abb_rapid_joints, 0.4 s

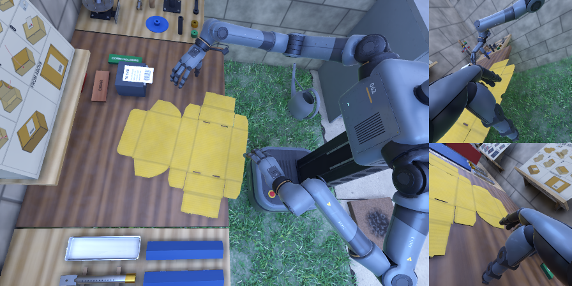R joints 37 41 -14 72 80 -62 -42, 706 -272 816, 16 22 -96, 66 70 27, 96, tips 17 -13 122, 29 106 123, 6 107 125, -18 107 121. L joints -1 60 -17 138 78 -52 -18, 415 111 824, 1 -29 -96, -44 86 -27, 96, tips 17 13 122, 29 -106 123, 6 -107 124, -18 -107 121. Torso joints 560. Base. Camera 739 359 1636, -16 -38 -91, -99 3 16
T_ROB_R: MoveAbsJ [36.8,40.7,-13.5,72.5,80.3,-62.2,-41.7], vmax, fine, tool0;
T_ROB_R: g_MoveTo 96.0;
T_ROB_R: Set_thumb [16.9,-12.8,121.9];
T_ROB_R: Set_index [29.1,106.1,123.5];
T_ROB_R: Set_middle [5.6,107.1,124.8];
T_ROB_R: Set_ring [-18.0,106.9,121.0];
T_ROB_L: MoveAbsJ [-0.8,59.6,-16.9,138.3,78.1,-52.4,-17.8], vmax, fine, tool0;
T_ROB_L: g_MoveTo 96.0;
T_ROB_L: Set_thumb [16.8,12.9,121.8];
T_ROB_L: Set_index [29.1,-106.3,123.4];
T_ROB_L: Set_middle [5.6,-107.1,124.4];
T_ROB_L: Set_ring [-18.0,-107.0,121.0];
Set_torso [559.9];
Set_base [0.0,0.0,0.0];

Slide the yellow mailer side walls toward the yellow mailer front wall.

T_ROB_R: MoveAbsJ [33.1,42.0,-14.9,80.7,73.9,-59.8,-29.7], vmax, fine, tool0;
T_ROB_R: Set_thumb [16.8,-12.7,121.9];
T_ROB_R: Set_index [29.1,105.9,123.5];
T_ROB_R: Set_middle [5.6,106.7,124.6];
T_ROB_R: Set_ring [-18.0,106.8,121.1];
T_ROB_L: MoveAbsJ [2.3,59.4,-17.8,135.8,74.6,-53.5,-11.8], vmax, fine, tool0;
T_ROB_L: Set_thumb [16.8,12.6,122.0];
T_ROB_L: Set_index [29.1,-106.0,123.5];
T_ROB_L: Set_middle [5.6,-107.3,124.4];
